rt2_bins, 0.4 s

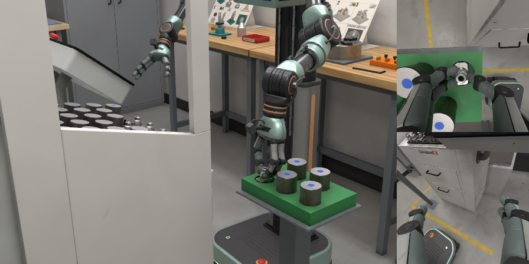R 372 -326 92, 65 49 -57, 53 -84 -12, 126, tips 0 -75 146, 12 74 147, -12 74 147. L 527 586 38, 19 1 -98, -3 -100 -1, 14, tips 0 15 144, 12 -16 146, -12 -16 145. Base. Camera 1349 1575 620, -50 -79 -35, -84 54 -3

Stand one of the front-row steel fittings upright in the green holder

0 128 128 128 128 128 128 0 128 128 128 128 128 128 128 128 128 127 127 125 128 128 128 255 128 128 128 128 128 128 128 128 128 128 128 128
